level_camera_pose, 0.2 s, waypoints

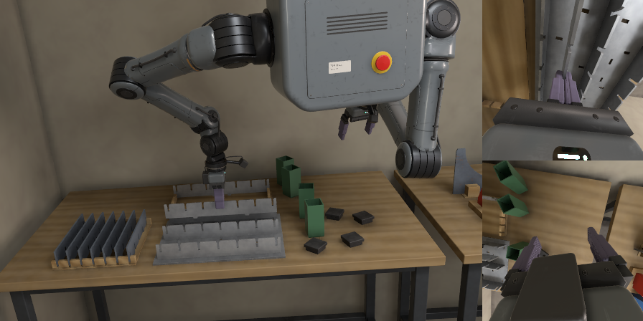R 355 490 1545, -12 90 42, 95 -2 32, 94. L -119 652 1388, 0 100 0, -1 0 -100, 5. Base. Camera 742, -3 34 94, 100 8 0
R589623636488590542595498532094 L470663597500600500499500400005 B500500500

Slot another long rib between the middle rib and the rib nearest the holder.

L470668595500600500499500400000
